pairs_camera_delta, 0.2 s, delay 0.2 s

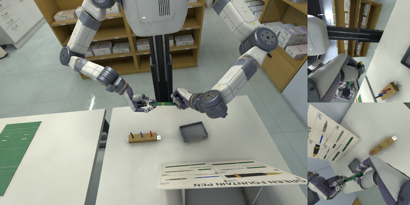R -1 5 678, 99 3 10, -6 93 35, 6, tips 14 36 124, 23 57 125, 6 58 125, -10 43 56, -22 41 51. L 91 18 690, -60 47 65, -4 80 -60, 0, tips 36 -59 113, 21 -42 66, 5 -40 64, -10 -37 59, -22 -37 55. Base. Camera 755, -11 -64 -76

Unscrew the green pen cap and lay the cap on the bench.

R: position x=-1 y=+0 z=+1 rotation rx=-11.5 ry=+0.0 rz=-1.1 grip=-6 thumb thumb_x=-2 thumb_y=+12 thumb_z=-4 index index_x=+0 index_y=-6 index_z=-2 middle middle_x=+0 middle_y=-6 middle_z=-3 ring ring_x=+0 ring_y=+0 ring_z=+0 little little_x=+0 little_y=+0 little_z=+0 | L: position x=+0 y=+0 z=+0 rotation rx=+0.0 ry=+0.0 rz=+0.1 thumb thumb_x=-5 thumb_y=-18 thumb_z=-13 index index_x=-1 index_y=+1 index_z=-1 middle middle_x=+0 middle_y=+0 middle_z=+0 ring ring_x=+0 ring_y=+0 ring_z=+0 little little_x=+0 little_y=+0 little_z=+0 | base forward=+0 left=+0 turn_left=+0.0
